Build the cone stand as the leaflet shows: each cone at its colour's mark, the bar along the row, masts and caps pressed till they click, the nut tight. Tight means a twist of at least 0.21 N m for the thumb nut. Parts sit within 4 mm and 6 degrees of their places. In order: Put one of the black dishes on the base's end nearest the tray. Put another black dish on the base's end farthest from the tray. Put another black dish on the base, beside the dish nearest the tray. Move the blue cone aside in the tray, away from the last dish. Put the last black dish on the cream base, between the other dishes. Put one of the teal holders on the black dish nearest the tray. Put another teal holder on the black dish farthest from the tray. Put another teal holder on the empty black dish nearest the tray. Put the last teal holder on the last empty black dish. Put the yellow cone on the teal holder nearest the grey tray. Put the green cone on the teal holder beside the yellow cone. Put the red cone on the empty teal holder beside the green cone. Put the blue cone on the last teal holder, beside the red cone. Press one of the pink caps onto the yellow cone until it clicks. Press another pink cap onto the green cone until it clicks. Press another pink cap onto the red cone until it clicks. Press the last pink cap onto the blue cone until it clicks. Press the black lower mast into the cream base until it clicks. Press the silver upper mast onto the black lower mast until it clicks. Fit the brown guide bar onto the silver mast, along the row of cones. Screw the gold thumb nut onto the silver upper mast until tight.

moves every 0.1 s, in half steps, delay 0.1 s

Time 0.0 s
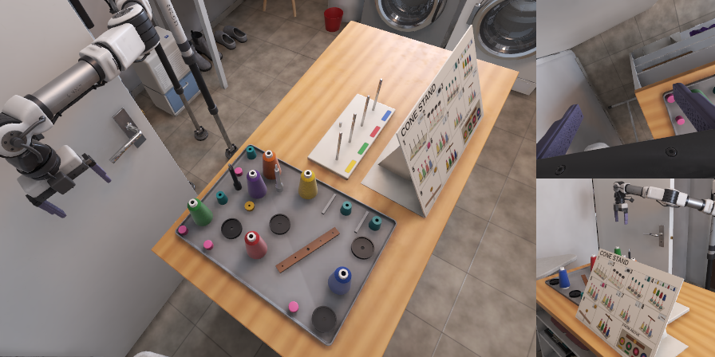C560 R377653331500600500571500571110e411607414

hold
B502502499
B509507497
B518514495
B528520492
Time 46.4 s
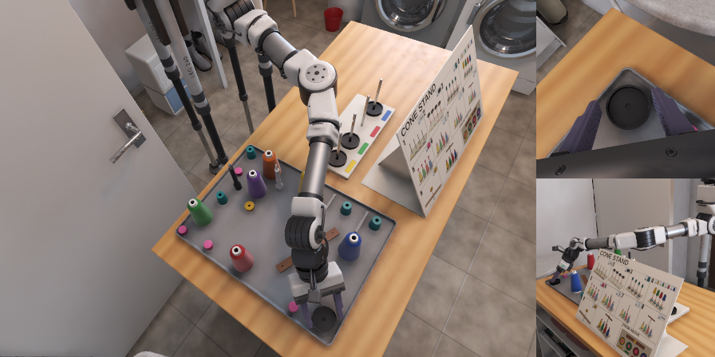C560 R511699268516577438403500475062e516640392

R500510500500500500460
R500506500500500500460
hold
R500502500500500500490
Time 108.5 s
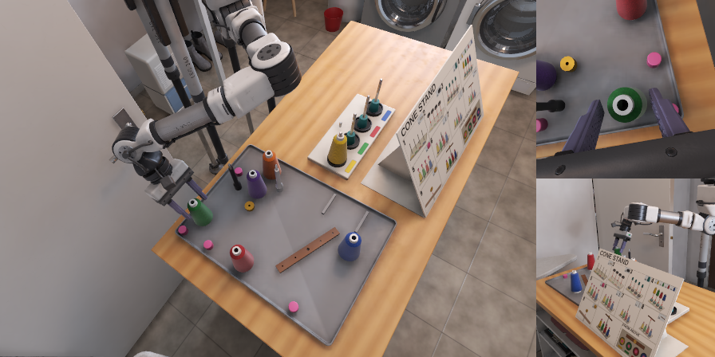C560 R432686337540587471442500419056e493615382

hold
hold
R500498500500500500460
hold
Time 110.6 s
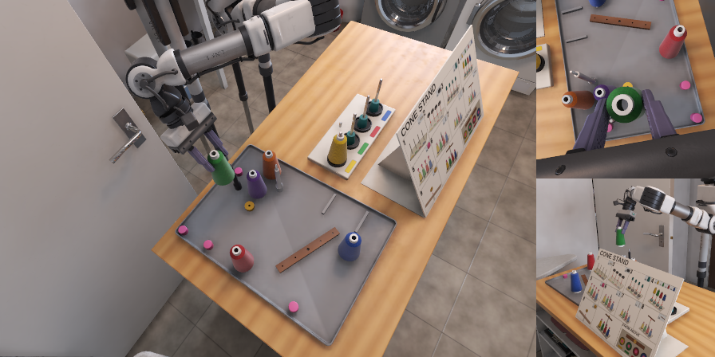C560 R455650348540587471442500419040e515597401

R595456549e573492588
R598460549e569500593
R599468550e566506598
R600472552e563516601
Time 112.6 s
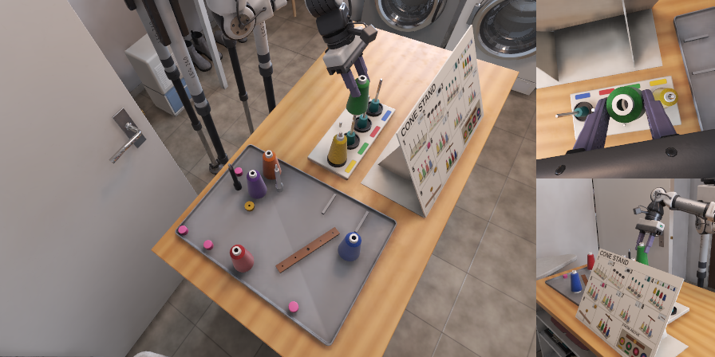C560 R543646393541587471442500418040e545617494

hold
hold
R498510501
R500524503
R501544502
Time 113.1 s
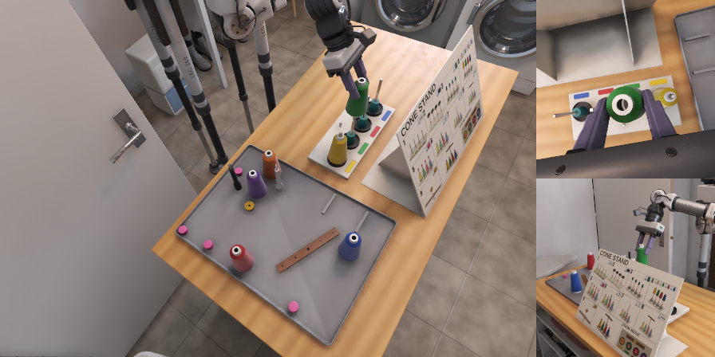C560 R543648393541587471442500418040e546618494

R500560500
R500574500
R500580500
R500576500
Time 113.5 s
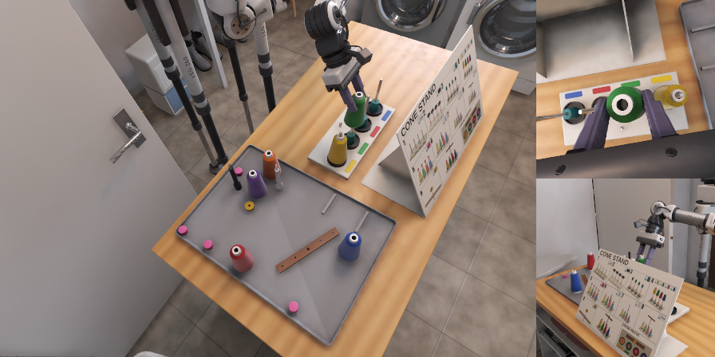C560 R543662393541587471442500418040e546624495

R497566500
R498550501
R500538500
R500532500
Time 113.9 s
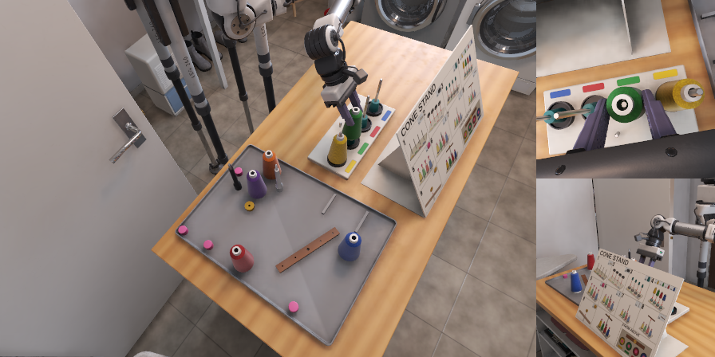C560 R543674393541587471442500418040e546630496

R500530500
R498526501
R500520500500500500510
R500512500500500500509
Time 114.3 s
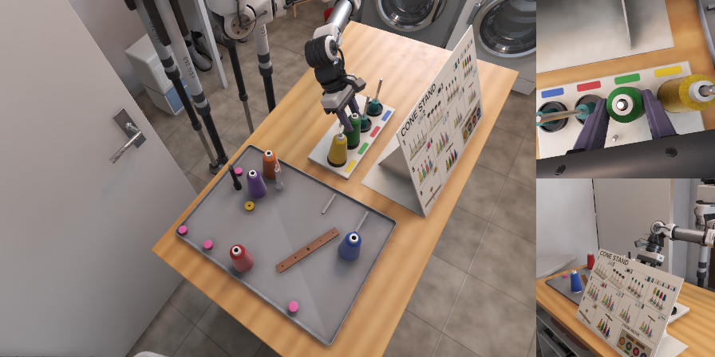C560 R543680393541587471442500418040e546634496

hold
hold
hold
hold
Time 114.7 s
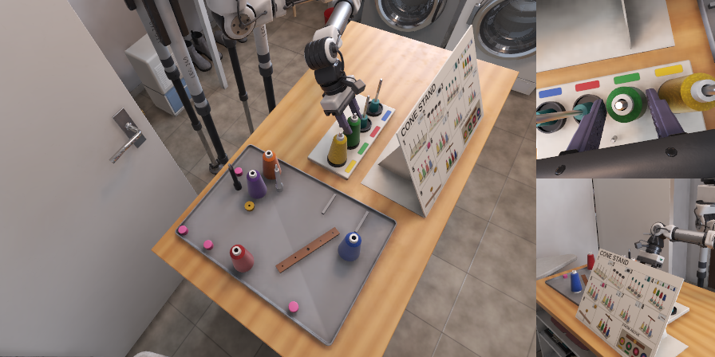C560 R542681393541587471442500418049e546635496

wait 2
R500488500
R500474500
R496450495
R490432491
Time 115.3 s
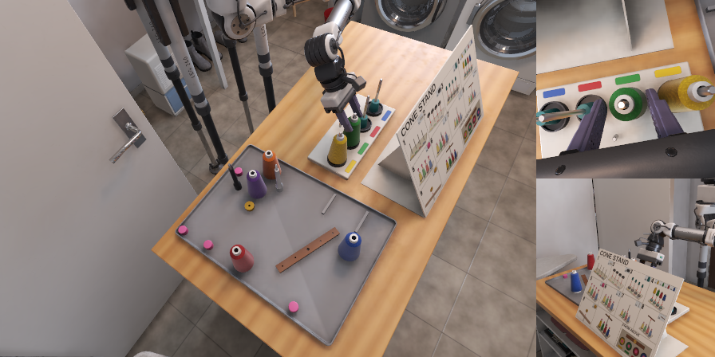C560 R542678393541587471442500418049e546633496

R478424477
R465426461
R452434446
R442444434
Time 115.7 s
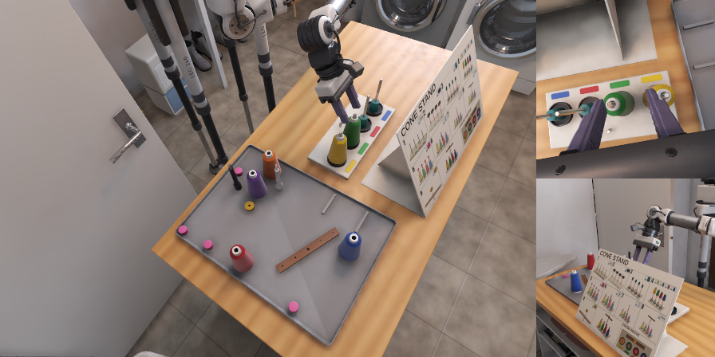C560 R537662387541587471442500418049e548625489

R435456424
R429464421500500500503
R429474421
R428480419e487474381
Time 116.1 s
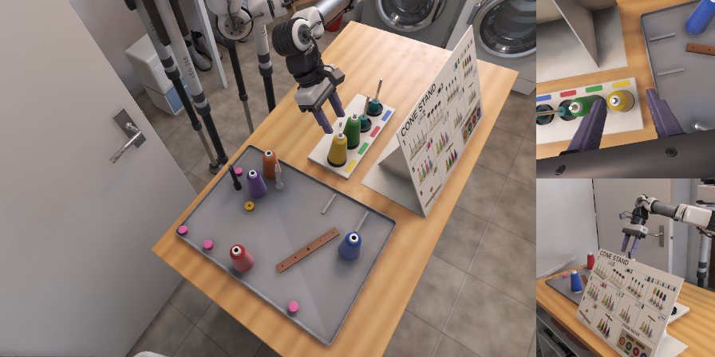C560 R524654372541587471442500418049e550615466

R428484419
R427488418
R427494418
R427498418
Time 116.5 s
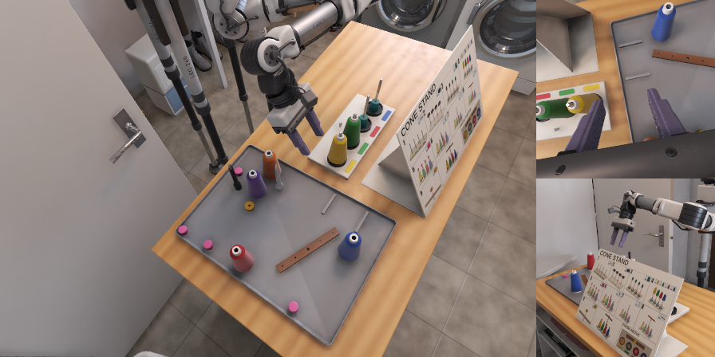C560 R509651355541587472442500418052e546609442

R427500418
R427504418497500500503
R427508418
R427512418
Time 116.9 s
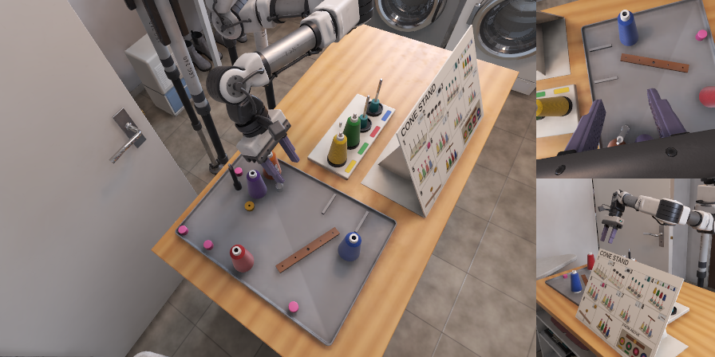C560 R493651338541587472443500418052e536607420

R427514418
R428520419e429516418
R429526421e429524424
R430532423
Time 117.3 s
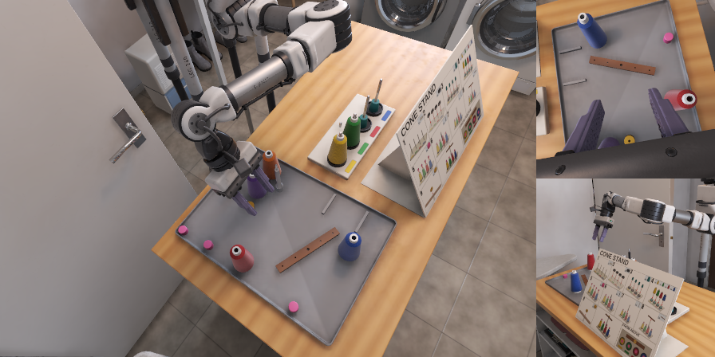C560 R478655321541587472443500418055e522608402

R436538426
R442546434
R455556449
R471558465
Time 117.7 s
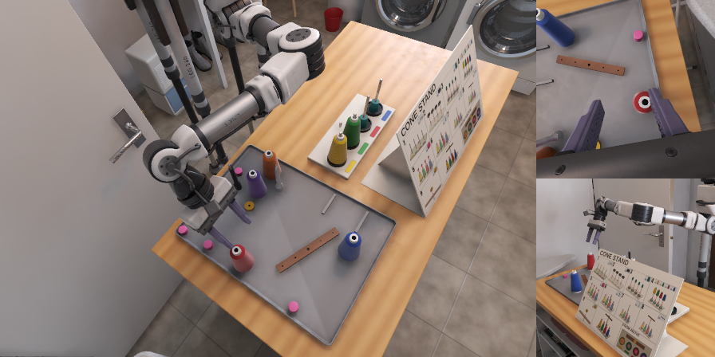C560 R465663307541587472443500418055e507613389

R487550482
R496536495
R500520500
hold
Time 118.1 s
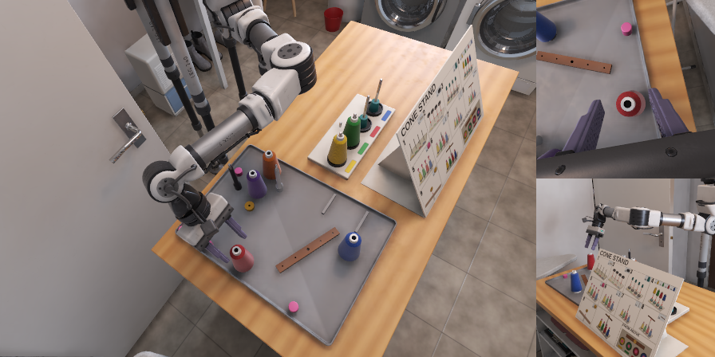C560 R462672304541587471443500418055e502618385

hold
hold
R501512502
R501528502
R500550500
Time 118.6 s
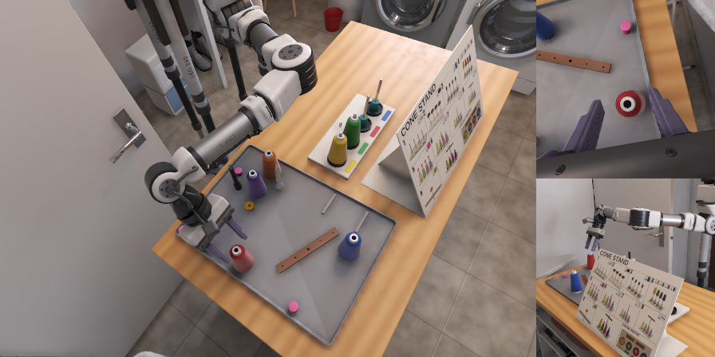C560 R463674304541587471442500418055e502619385

R500560500
R500552500
R500532500500500500460
R500516500500500500460
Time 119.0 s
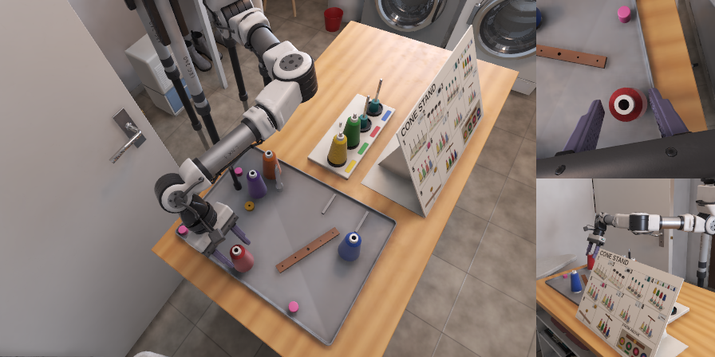C560 R463685304541587471443500418055e503624384

R500506500500500500460
R500502500
hold
hold
hold
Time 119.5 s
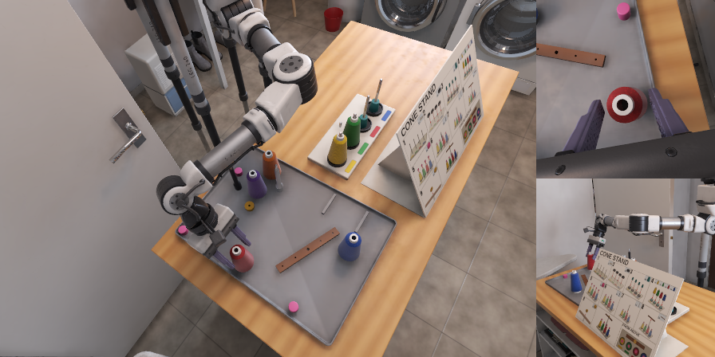C560 R463686304541587471443500418055e503626384

R500500500500500500460
R500500500500500500490
R500500500500500500490
R500500500500500500490
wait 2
R500488500
R503472503
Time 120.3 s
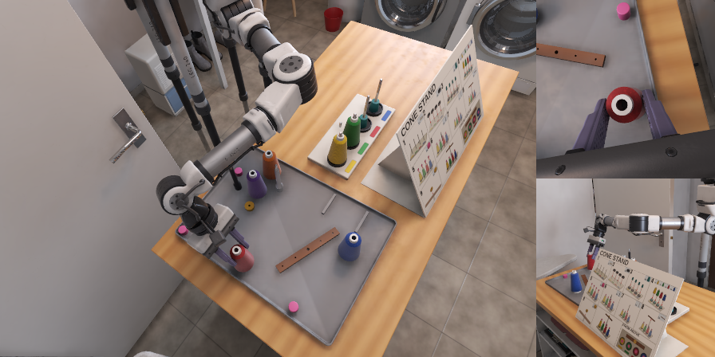C560 R463686304541587471443500418041e502626384

R513450515
R524436529
R541430546
R553432560
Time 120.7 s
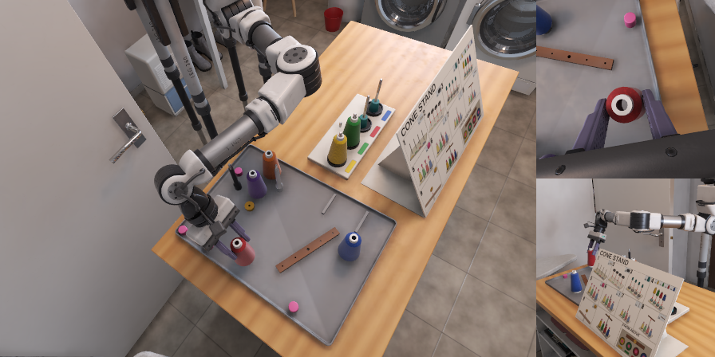C560 R464679306541587471442500418041e506621387

R562438568
R566444573
R567448577
R568452579
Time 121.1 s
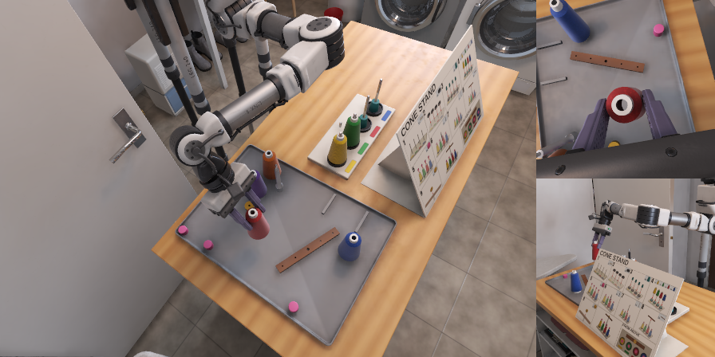C560 R475666318541587471442499418041e520613398

R568456579
R571458579e560486585
R571462579
R572464581
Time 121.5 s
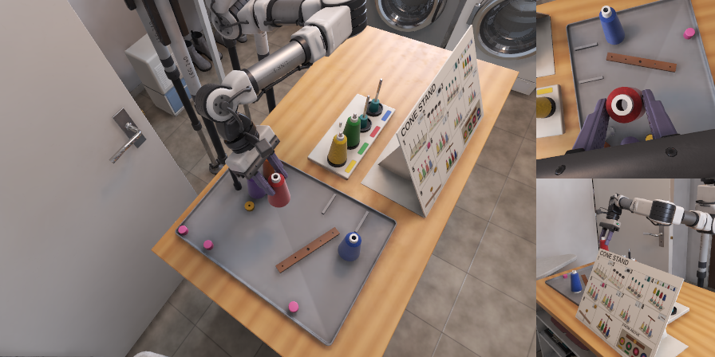C560 R491655336541586471442499418041e533608415

R572466581
R571466582
R571468582
R573470582
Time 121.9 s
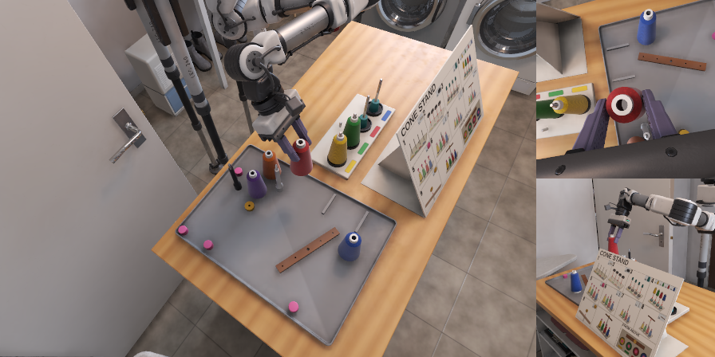C560 R504648350541586471442499418041e543606436

R573474582
R573476582e514500621
R573478582e502490628
R573478585
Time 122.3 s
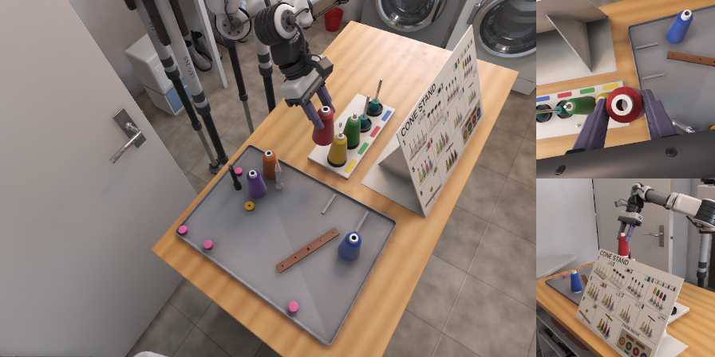C560 R518642367541587471442499418041e548607460

R573480585
R575486584
R575492584
R572496583
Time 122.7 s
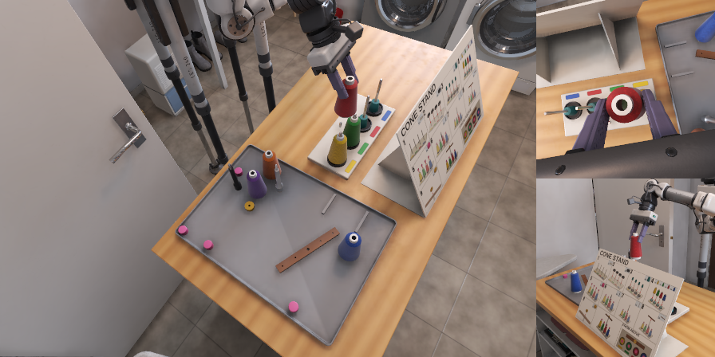C560 R535638387541586470442499418041e546610485

R569504580
R564514571
R549528553
R532538536
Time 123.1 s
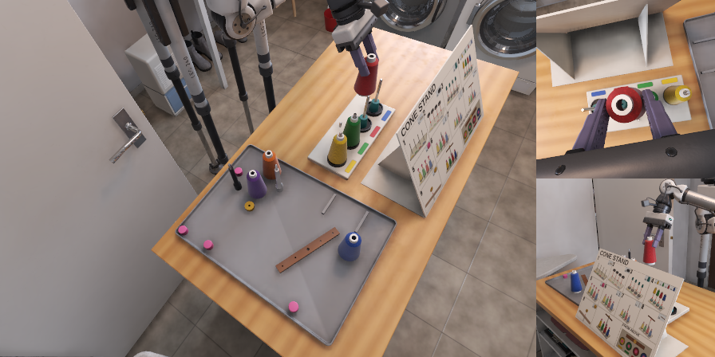C560 R548638402541586471442499418041e541619504

R515540518
R505532506
R500518500
hold
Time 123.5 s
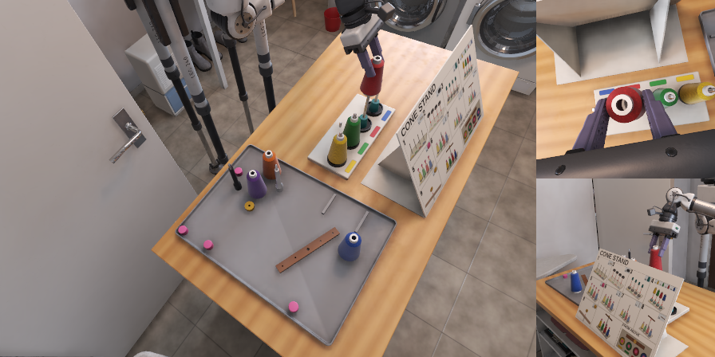C560 R554646408541586471442500418041e539625510

hold
hold
R500510500
R500524500
R500544500
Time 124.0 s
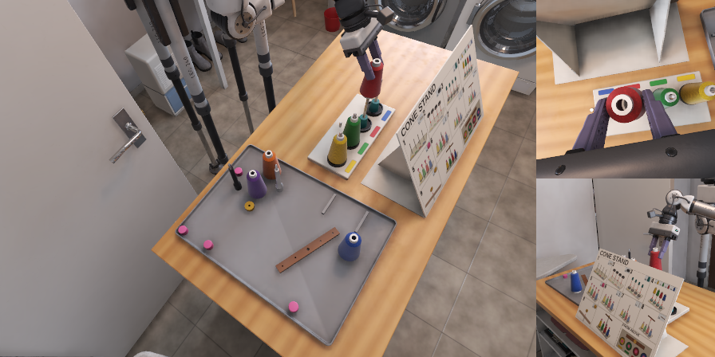C560 R554648408541586471443500418041e539626510

R500560500
R500576500e498548510
R498582501
R498576501
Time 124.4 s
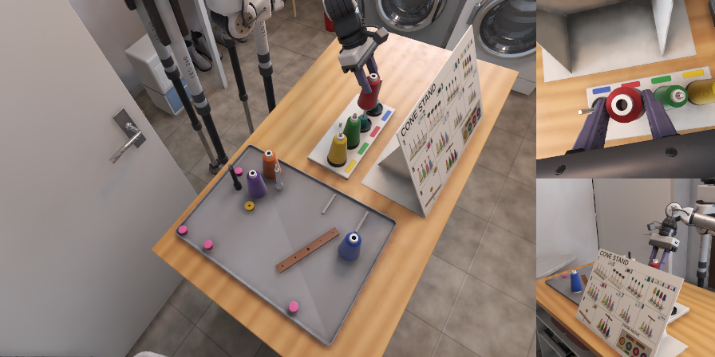C560 R554662408541586471442500418041e538633512

R498566501
R500550500
R500538500
R500530500
